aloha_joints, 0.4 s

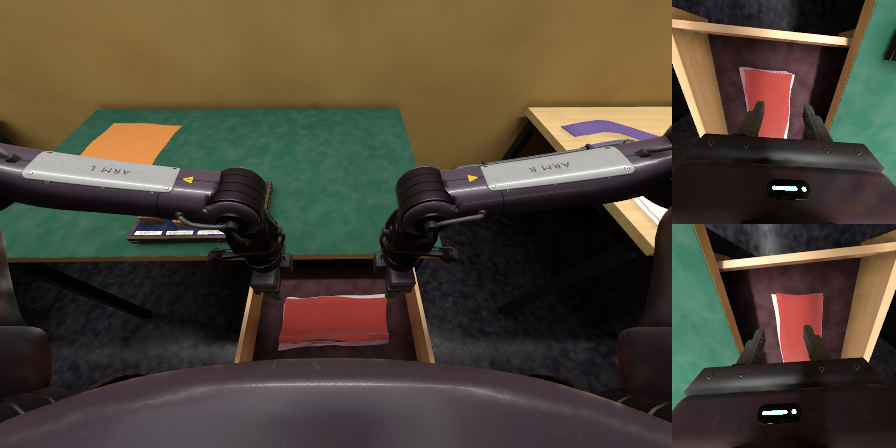R joints 101 37 -113 128 -72 -3 88, 342 -122 855, 0 0 -100, -100 -1 0, 55. L joints 101 40 -114 129 -72 -3 87, 339 135 854, -1 0 -100, 100 1 -1, 55. Torso joints 688. Base. Head 0 54. Camera 128 0 1389, 58 0 -82, 0 -100 0
[1.769, 0.705, -1.983, 2.249, -1.252, -0.055, 1.515, 0.50, 1.768, 0.650, -1.973, 2.229, -1.255, -0.051, 1.528, 0.50, 0.688, 0.000, 0.000, 0.000, 0.001, 0.951]

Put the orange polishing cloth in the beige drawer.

[1.941, 0.656, -2.007, 2.073, -1.251, 0.160, 1.390, 0.50, 1.946, 0.599, -2.008, 2.054, -1.237, 0.167, 1.404, 0.50, 0.689, 0.000, 0.000, 0.000, -0.001, 0.950]
